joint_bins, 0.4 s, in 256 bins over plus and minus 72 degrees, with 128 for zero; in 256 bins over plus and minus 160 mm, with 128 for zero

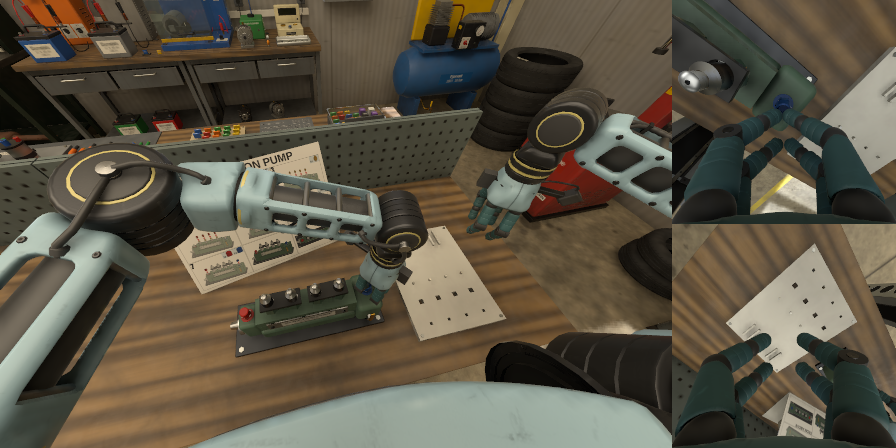R joints 105 95 -94 126 96 -101 -111, 344 -383 226, 0 0 -100, -79 61 0, 26, tips 19 -21 131, 19 21 131, -19 21 131, -19 -21 131. L joints 99 -12 -102 92 -82 76 49, 298 -145 134, 0 0 -100, 60 -80 0, 0, tips 19 6 131, 19 -10 131, -19 -8 131, -19 8 131. Torso joints 783. Base. Head -13 52. Camera 127 -19 597, 60 -13 -78, -22 -98 0

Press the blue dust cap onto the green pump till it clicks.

128 128 128 128 128 128 128 58 128 128 128 128 128 128 128 128 128 128 128 128 127 127 127 127 127 127 128 0 128 126 127 128 131 127 128 131 127 128 125 127 128 128 128 128 128 128
